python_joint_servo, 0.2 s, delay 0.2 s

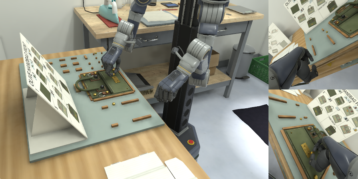R joints 38 16 -72 120 -2 -91 27, 410 -69 37, 0 -1 -100, 99 17 0, 2, tips 18 35 106, 18 57 108, 6 45 62, -10 42 56, -22 42 51. L joints 34 14 -10 120 24 -102 -26, 417 272 70, -1 0 -100, -97 26 1, 6, tips 18 -31 107, 18 -62 108, 7 -44 74, -9 -40 66, -21 -39 60. Torso joints 554. Base. Camera 1077 736 640, -60 -58 -55, -72 70 4
right.servo_j([0.659, 0.273, -1.250, 2.088, -0.034, -1.590, 0.474])
right.gripper.move(0.002)
right.move_thumb(0.018, 0.035, 0.106)
right.move_index(0.018, 0.057, 0.108)
right.move_middle(0.006, 0.045, 0.062)
right.move_ring(-0.010, 0.042, 0.056)
right.move_little(-0.022, 0.042, 0.051)
left.servo_j([0.588, 0.239, -0.183, 2.097, 0.424, -1.778, -0.454])
left.gripper.move(0.006)
left.move_thumb(0.018, -0.031, 0.107)
left.move_index(0.018, -0.062, 0.108)
left.move_middle(0.007, -0.044, 0.074)
left.move_ring(-0.009, -0.040, 0.066)
left.move_little(-0.021, -0.039, 0.060)
torso.move(0.554)
base.move(0.000, 0.000, 0.000)

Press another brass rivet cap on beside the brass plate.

right.servo_j([0.649, 0.267, -1.260, 2.078, -0.042, -1.582, 0.495])
right.gripper.move(0.000)
right.move_thumb(0.020, 0.047, 0.099)
right.move_index(0.021, 0.045, 0.100)
right.move_ring(-0.011, 0.042, 0.056)
right.move_little(-0.021, 0.041, 0.052)
left.servo_j([0.588, 0.238, -0.183, 2.097, 0.424, -1.777, -0.455])
left.move_index(0.018, -0.061, 0.108)
left.move_middle(0.006, -0.044, 0.073)
left.move_ring(-0.009, -0.040, 0.065)
left.move_little(-0.021, -0.039, 0.059)
